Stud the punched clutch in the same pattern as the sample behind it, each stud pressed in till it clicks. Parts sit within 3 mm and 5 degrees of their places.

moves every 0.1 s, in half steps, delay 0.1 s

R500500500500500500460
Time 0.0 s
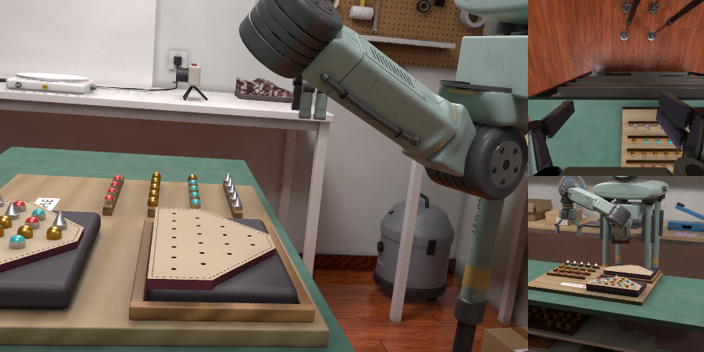C512 R523527513500600500513500401120e509492428

R499500496500494500460
R496500489500486500460
R491500478500476500460
R487500469500468500460
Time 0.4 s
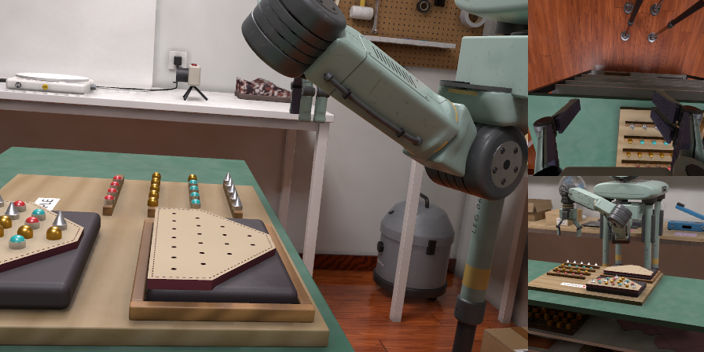C512 R522527512500600500520500402103e509492427

R482500461500464500460
R480500452500462500460
R478500448500462500460
R475500443500462500460
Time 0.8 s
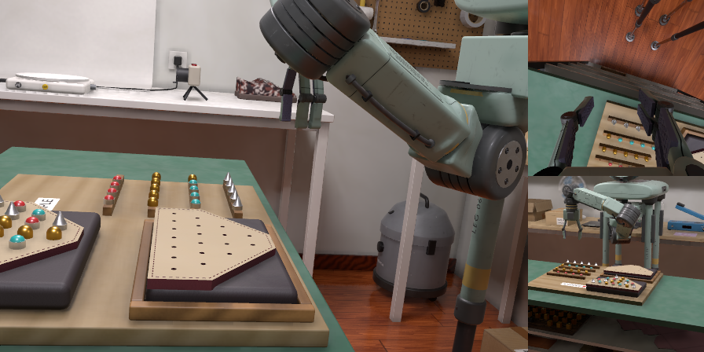C512 R518527503500600500545500411066e515492418

R473502441500462500464
R474502439498462500500
R476502439498462500500
R475502441500462500500
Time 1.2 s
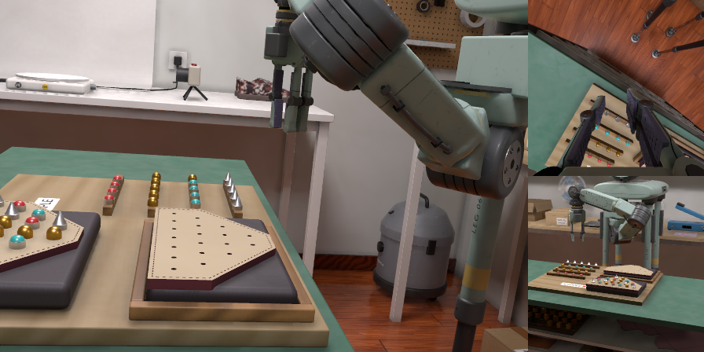C512 R514527492500600500565500424034e522493406

R473502441500462500500
R473502441500462500500
R475502441498462500500
R475504441498462500500
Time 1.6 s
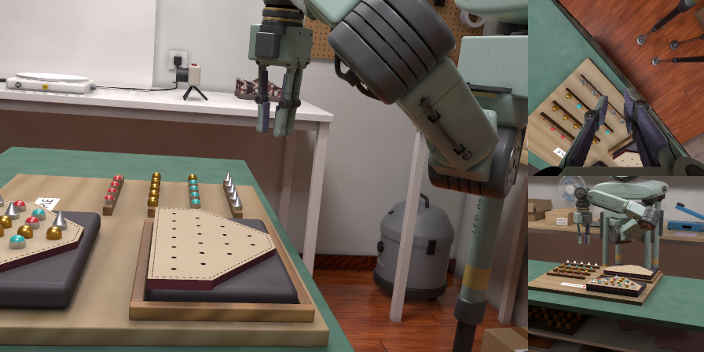C512 R508528478500600501585500448026e531495397

R473504441498462502500e548498469
R473504441500462502500e547498471
R475504443500462500500
R477506445500462500500
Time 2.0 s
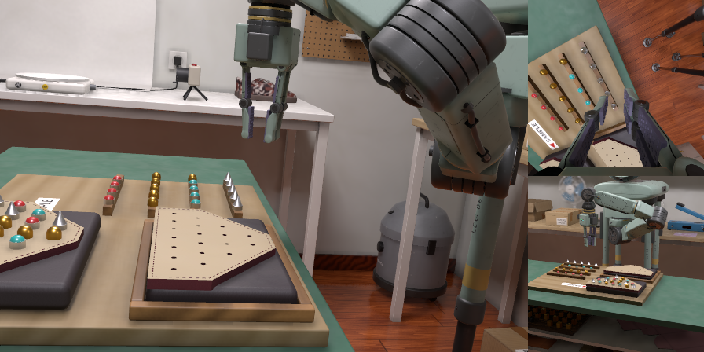C512 R502528466500600500596500473026e541496390

R480508452498464500500
R484506461500466500500
R487506469500470500500
R489506478500476502500
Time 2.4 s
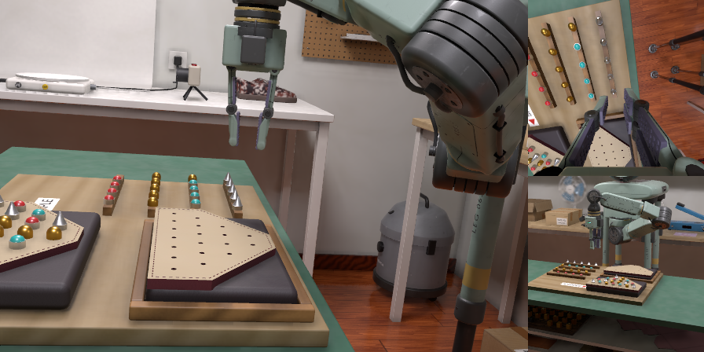C512 R498530456500600501600500498026e548496386

R494506487498484502500
R499504494498490500500
R500504498
hold
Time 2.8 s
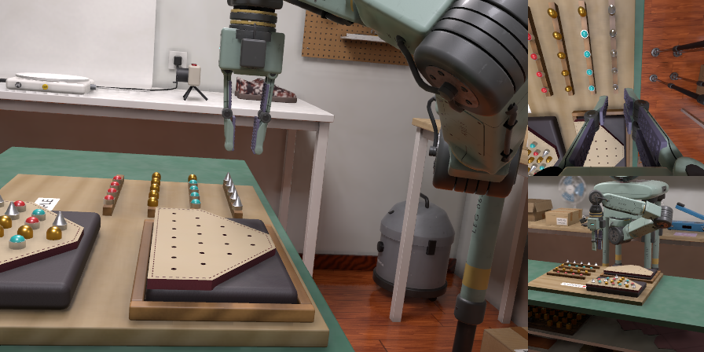C512 R497531454500600500600500509026e550495385

hold
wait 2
R498510500
R496522499
R496536499
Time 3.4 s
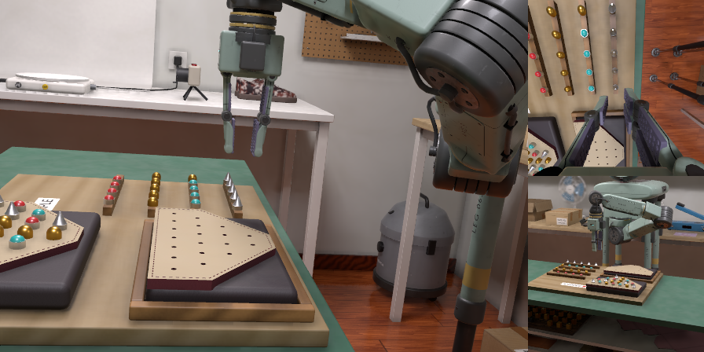C512 R497532454500600500600500509026e550496385

R498544502
R500554500
R500558500
R502552500
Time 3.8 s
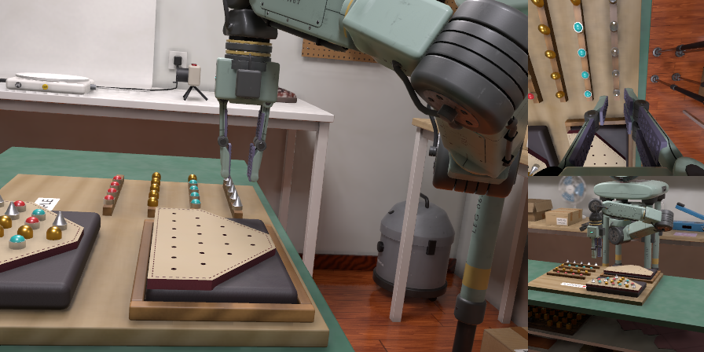C512 R497542454500600500600500509026e550500384

R500540500
R500528500
R500520500
R500512500
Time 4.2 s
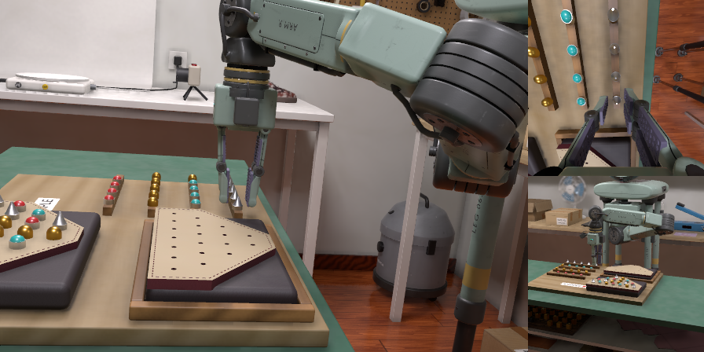C512 R497550454500600500600500509026e549504382

R500506500500498500474
hold
R500502500
hold
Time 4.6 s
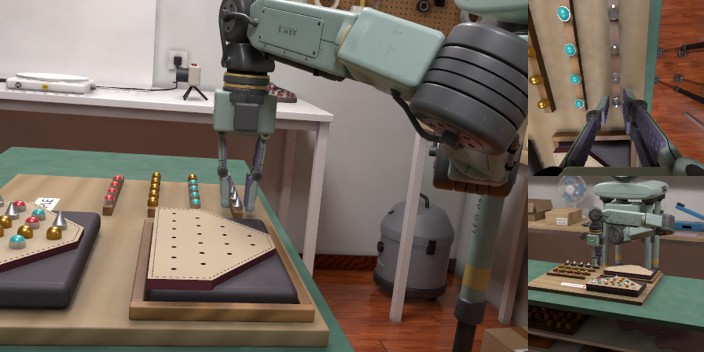C512 R497551454500600500600500510022e549504382

hold
hold
hold
R500488500
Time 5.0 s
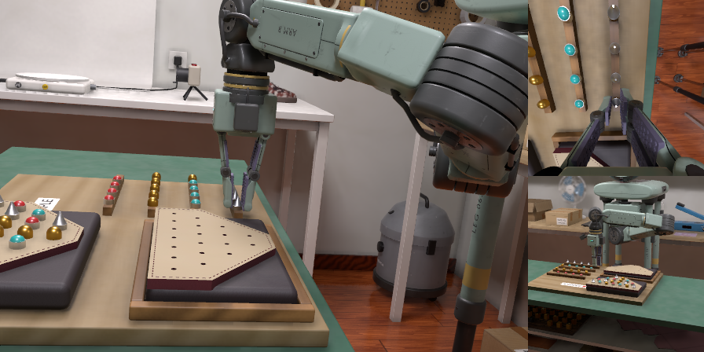C512 R497552454500600500600500510013e549504382

R500474498
R499456492
R497446479
R491446454
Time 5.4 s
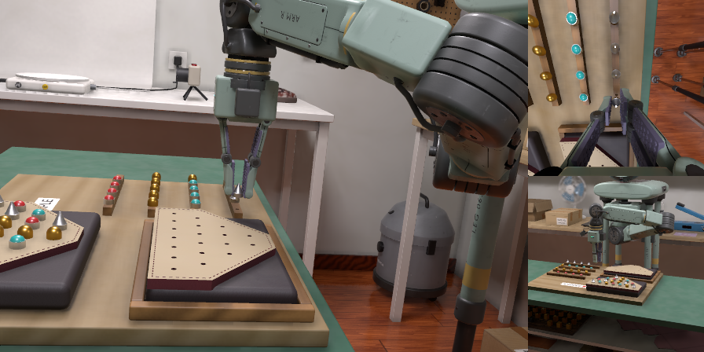C512 R497545453500600500600500510013e550503382

R487456429
R485474408e548506481
R484488398e561490486
R483498394e559492487
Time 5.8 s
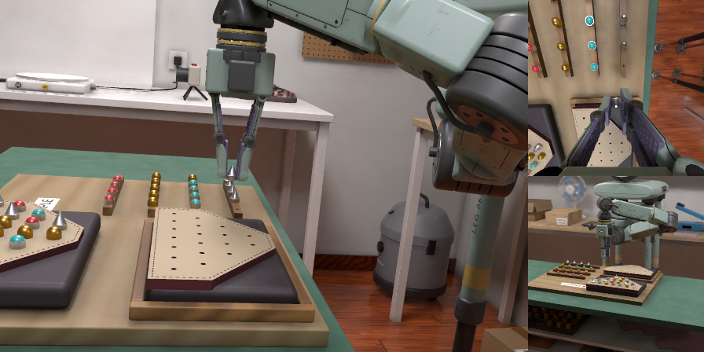C512 R494537437500600500600500510013e557502380

R483500394e547504487
R481502395e542500491
R481502394e541488497
R483500396e529496497
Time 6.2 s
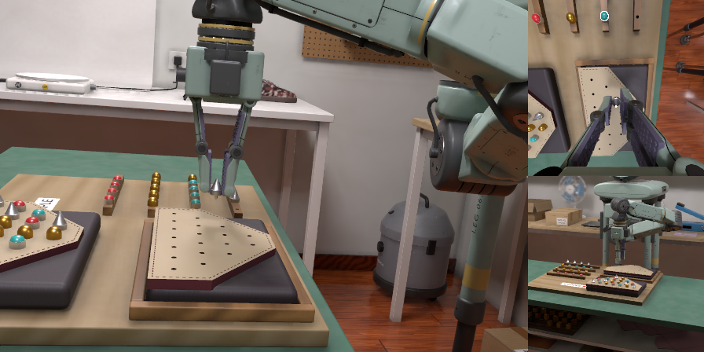C512 R491537418501600501600499510013e568502378

R483500394e517508495
R482500400e509510495
R483500408
R486502423
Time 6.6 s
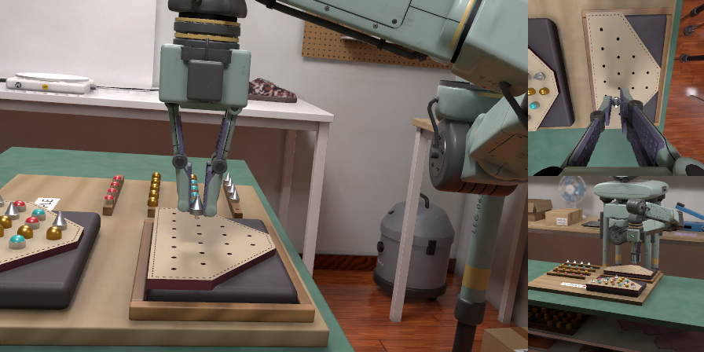C512 R487537393501600501600499510013e571502377

R488502435
R490502452
R493502466
R497504481
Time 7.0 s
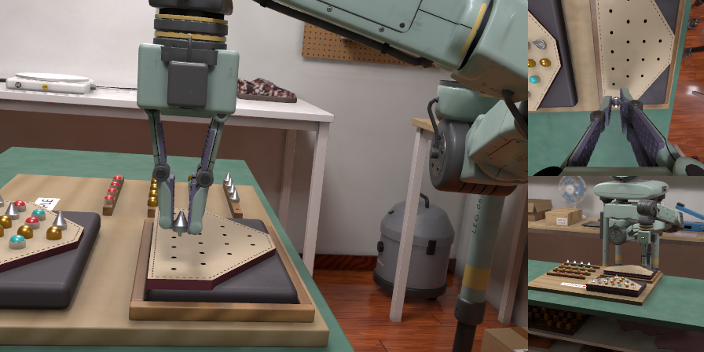C512 R485537382500600500599499510013e571503377

R498502489
R499502496
hold
hold
hold
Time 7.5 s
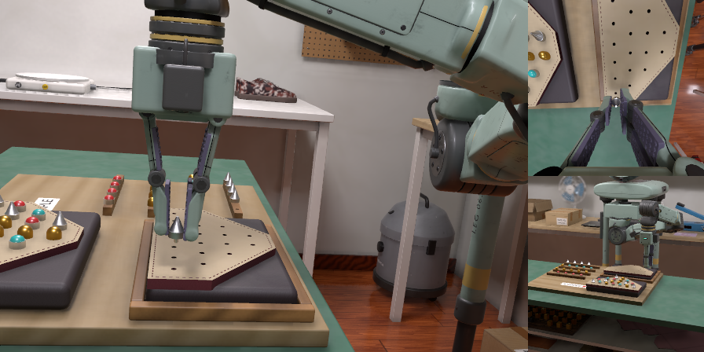C512 R484538379500600500600500510013e570504377

hold
R500514502e508494501
R498528502e512490502
R500532502502502502500e512494500
R500528500
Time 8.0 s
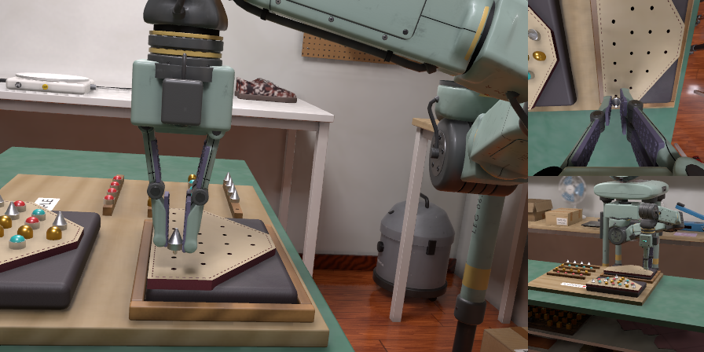C512 R484542379500600500600500510013e571503377

R500524500500500500500
R500522500
R500520500
R500522500
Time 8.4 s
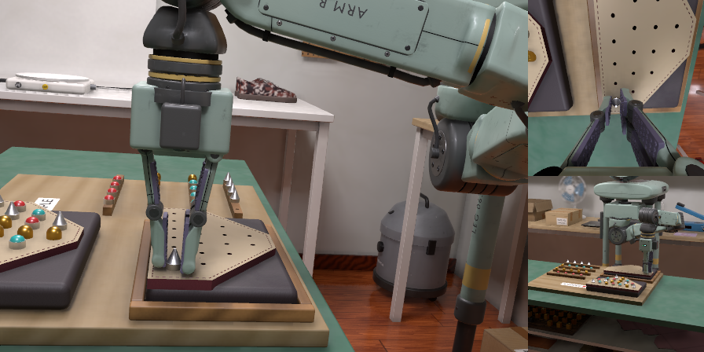C512 R484546379500600500600500509013e572504376

R500526500
R500530502
hold
R500526502
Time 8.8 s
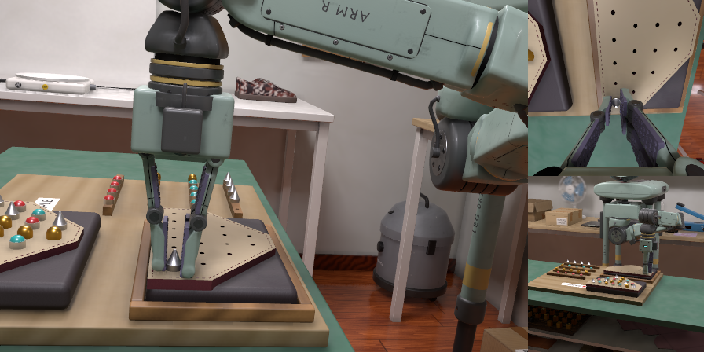C512 R484547379499600499600501509013e573504376

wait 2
R500514502
R500502502502500498510
R500500502502500498505
hold
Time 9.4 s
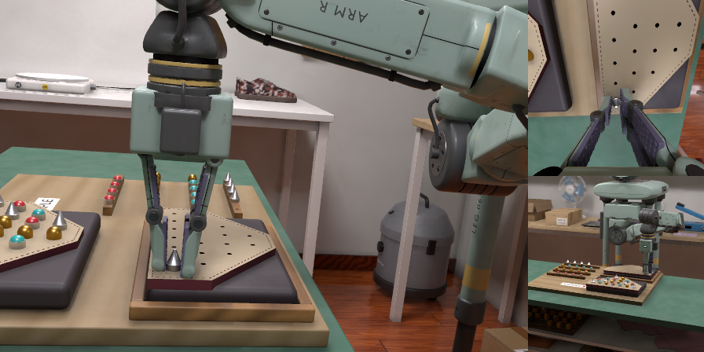C512 R484547379500600500600500509015e573504376

R502500500500500500500
hold
R500500500
hold
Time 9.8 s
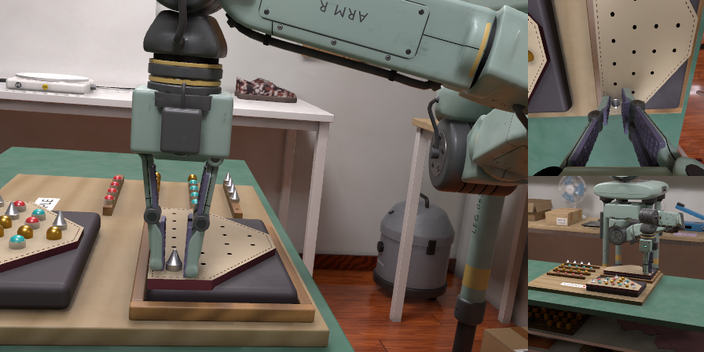C512 R484547379500600500600500509018e573504376

hold
R500488500
R500474502
R500462514
R499462532500500500508
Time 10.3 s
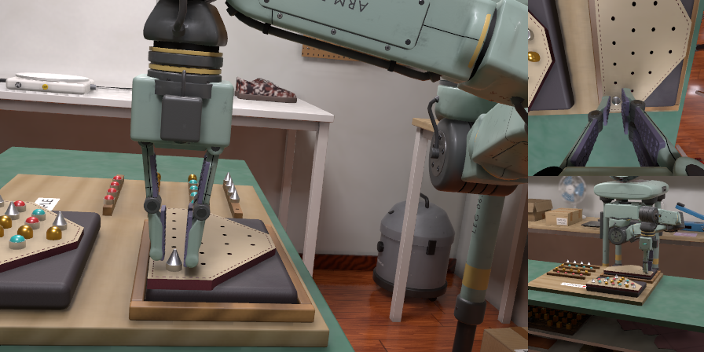C512 R484543379500600500600500509018e572503377

R496472562
R494488586
R491496602
R493500606
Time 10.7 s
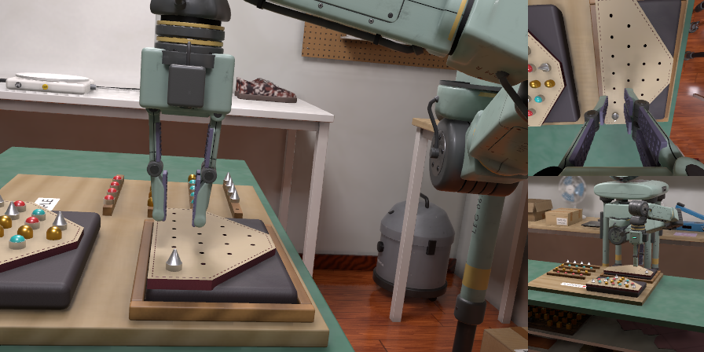C512 R483538394500600500600500509026e570499378

R492500608
R492500608
R492500610
R492500608
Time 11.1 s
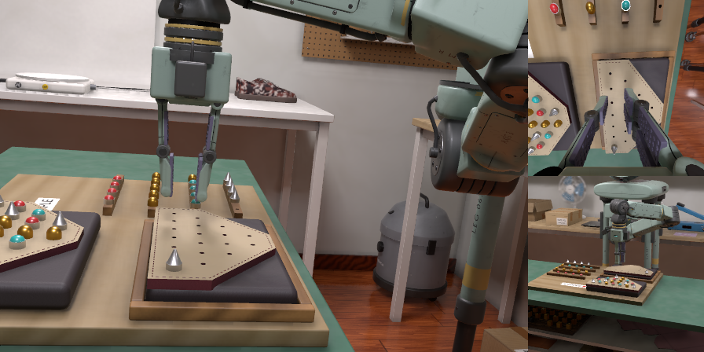C512 R482538416500600500600500509026e564496381

R492500610e446492520
R492500608e436506520
R492500608e435502526
R492500610
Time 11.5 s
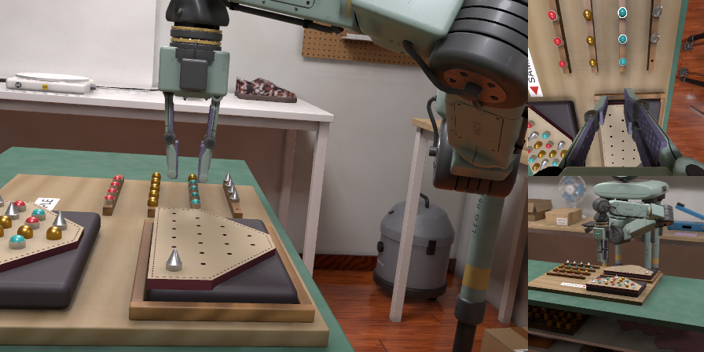C512 R480538436500600500600500509026e553494385

R494498609e431498537
R494500609e422510540
R492500608e427502547
R490500608e432494556
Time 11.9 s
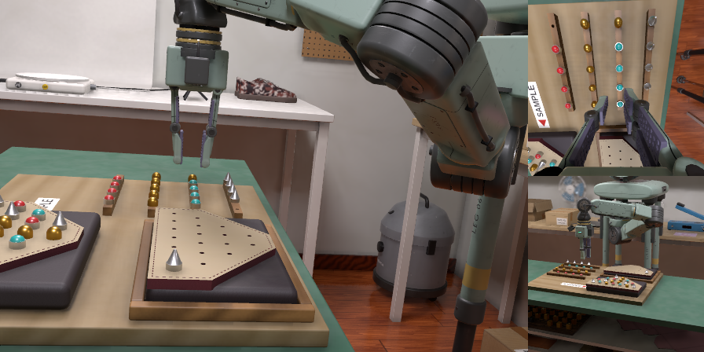C512 R479538459500600500600500509026e538494393

R493504602e426514555
R494510596e430518555
R495516578e448512546
R496520564e463502541
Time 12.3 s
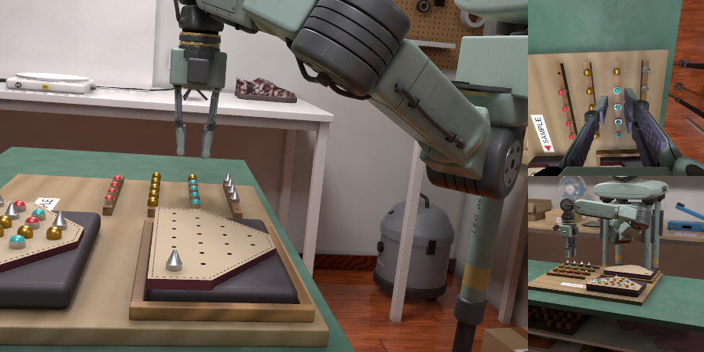C512 R477540483500600500600500509026e523495405

R497522544
R498522526
R498516512
R499510504
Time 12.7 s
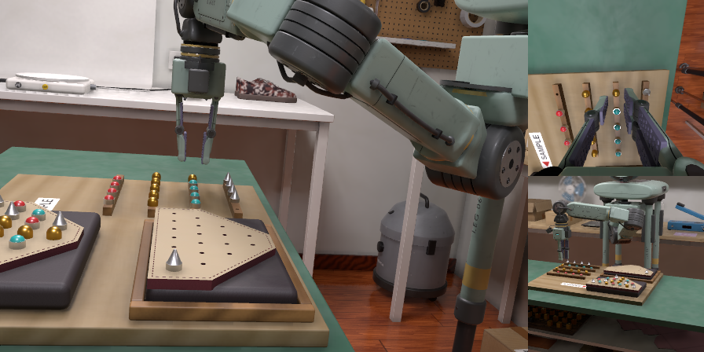C512 R477543491500600500600500509026e517495411

R500506500
hold
hold
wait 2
R500514500
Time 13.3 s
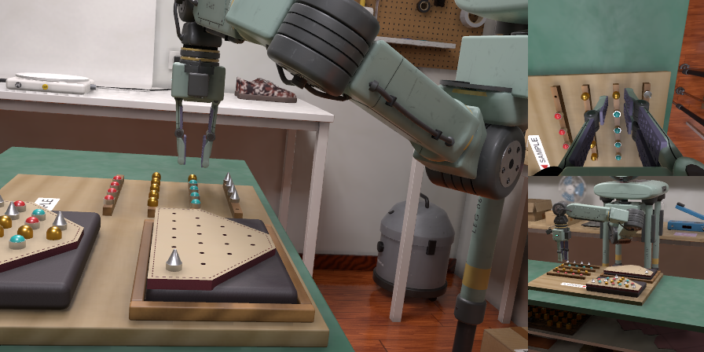C512 R477545491500600500600500509026e517496411

R500526500
R500530500
R500522500
R500516500
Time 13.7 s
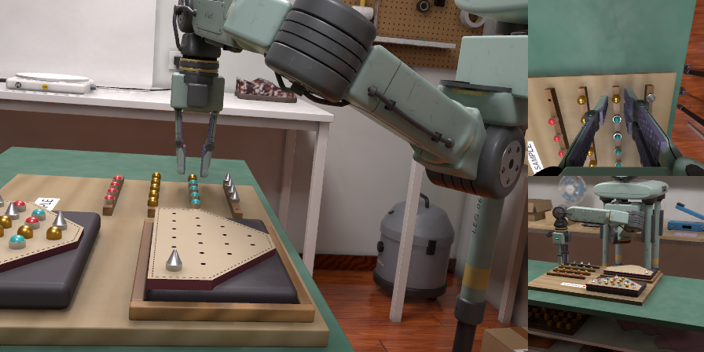C512 R477549491500600500600500509026e516498410

R500510500500500500474
hold
R500502500
hold
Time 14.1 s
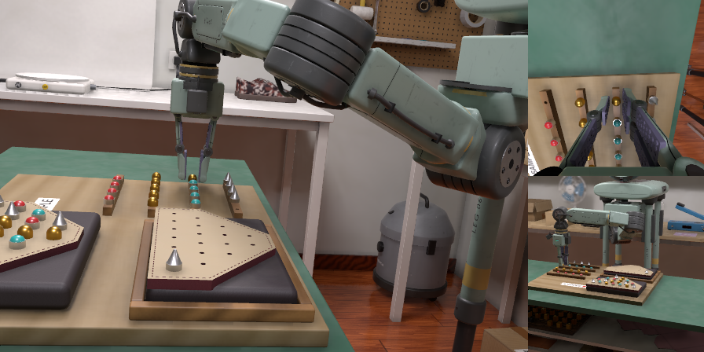C512 R476551491500600500600500509017e516499410

hold
hold
hold
R500488500
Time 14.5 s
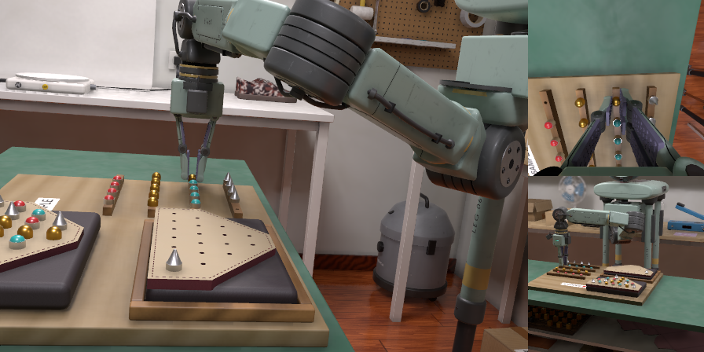C512 R476551491500600500600500509011e516499410

R500472498
R500454490
R502444476
R505446448
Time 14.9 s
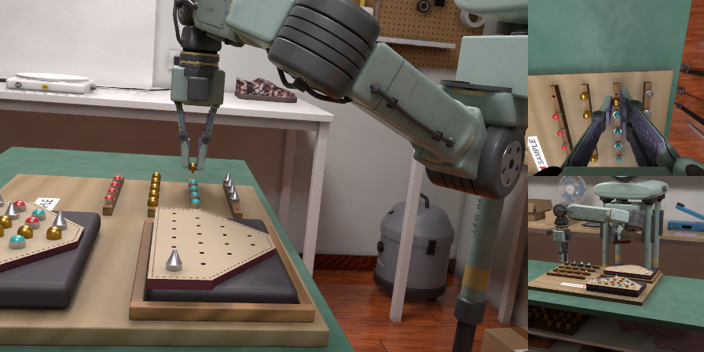C512 R476546491500600500600500509011e517497410

R505456422
R505474397
R506492390
R508500388
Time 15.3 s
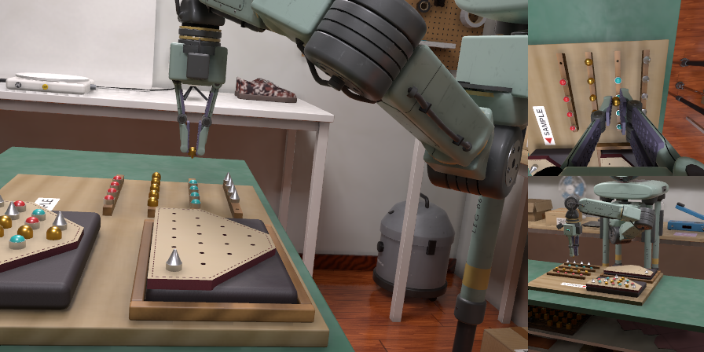C512 R478537473500600501600500509011e526496401

R509500386
R507500386
R506502388
R506502390e569504463
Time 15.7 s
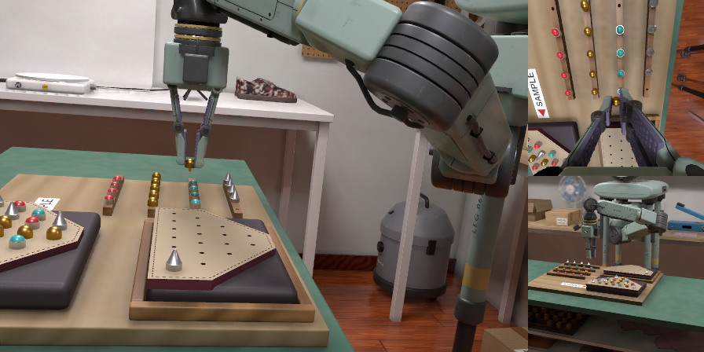C512 R479537449500600501600500509011e539501388

R507500386e576488470
R509498386e569494475
R508500390
R507502386e558504481
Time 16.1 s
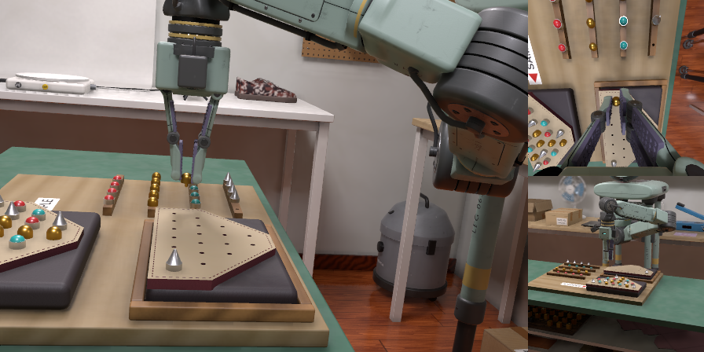C512 R481537425500600501600500509011e554501382

R506500388e557486489
R507498394e546488493
R506500402
R504502412
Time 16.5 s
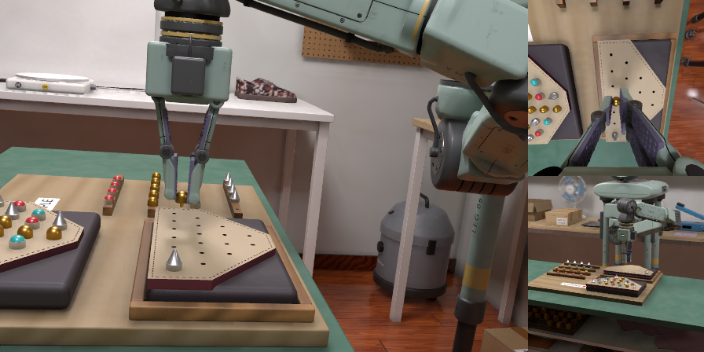C512 R482537402500600501600500509011e565501379

R504502428
R502502450
R502504466
R502504478
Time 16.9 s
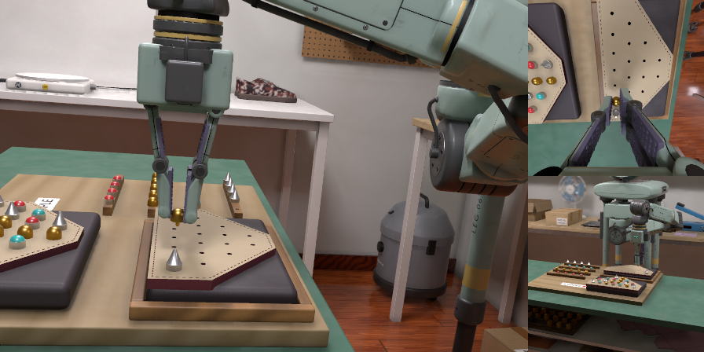C512 R483537389500600501600500509011e569503377

R502502488
hold
R498500498
hold
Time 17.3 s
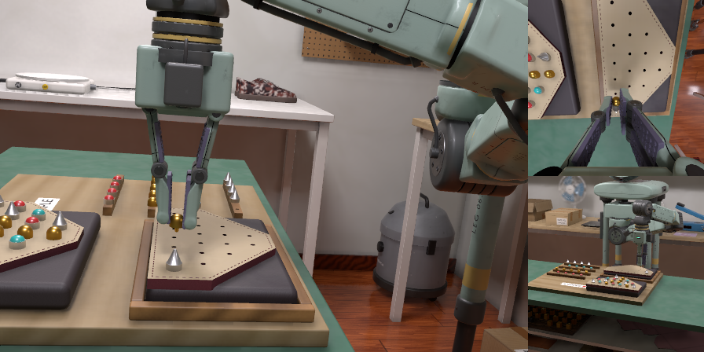C512 R483538386500600500600500509011e569503377

R500500500
hold
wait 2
R500514502
R500528502
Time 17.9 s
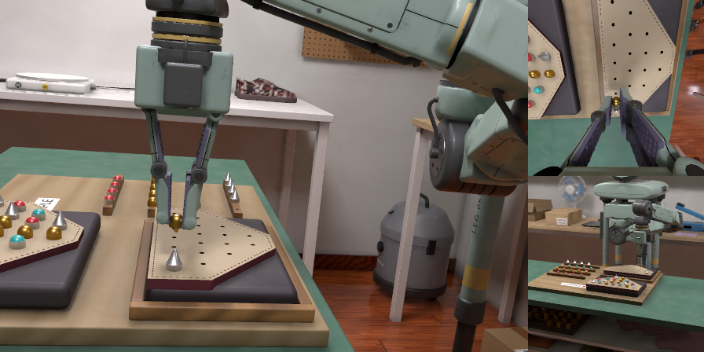C512 R483538386500600500600500509011e569503377

R500534500
R500530500
R500524500e504502499
R500520500e508492501
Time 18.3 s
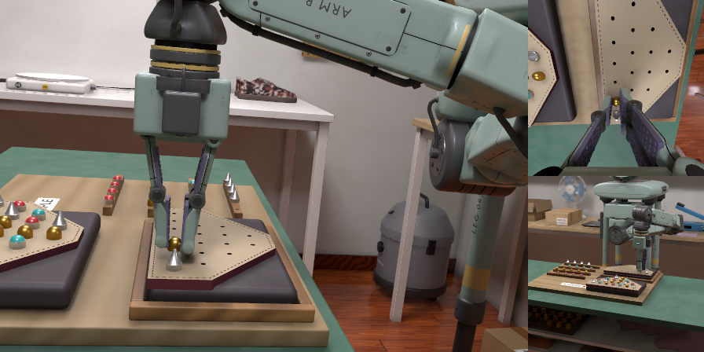C512 R483544387500600500600500509011e570506376

R500520500e508490501
R500524500e508494501
R500530500
R500534500
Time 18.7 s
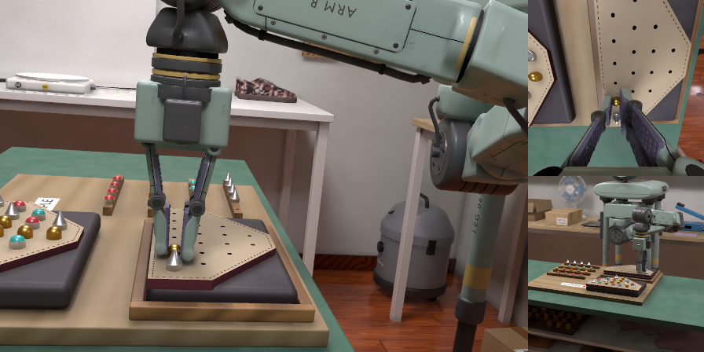C512 R483546386499600500600501510011e571504376

hold
hold
hold
R500514502
R500502502502500498510
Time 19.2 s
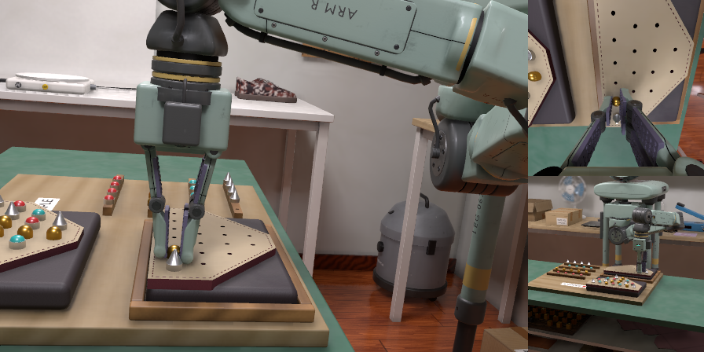C512 R483546386499600499600501509011e572504376

R500500502500500498506
hold
R500498502
R500498500
